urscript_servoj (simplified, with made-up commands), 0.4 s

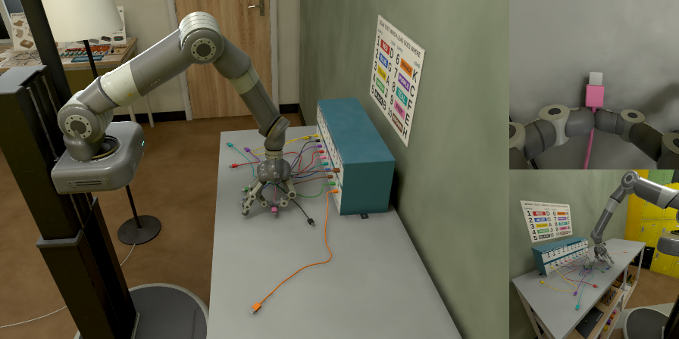R joints 2 55 19 101 145 -49 65, 569 56 21, -5 -25 -97, -100 3 4, 0, tips 0 -11 159, 30 97 176, 0 8 162, -30 97 175. Torso joints 890. Base. Camera 510 -1015 893, 0 83 -55, 100 -4 -5
servoj([0.0348, 0.9633, 0.3397, 1.7712, 2.5268, -0.8501, 1.1428])
rq_move(255)
set_thumb([0.000, -0.011, 0.159])
set_index([0.030, 0.097, 0.176])
set_middle([0.000, 0.008, 0.162])
set_ring([-0.030, 0.097, 0.175])
set_torso([0.890])
set_base([0.000, 0.000, 0.0000])

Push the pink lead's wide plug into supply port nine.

servoj([0.0309, 0.8869, 0.3658, 1.8009, 2.5330, -0.9182, 1.0897])
set_thumb([0.000, -0.003, 0.153])
set_index([0.030, 0.095, 0.176])
set_middle([0.000, -0.006, 0.152])
set_ring([-0.030, 0.094, 0.176])
set_base([0.000, 0.000, -0.0001])
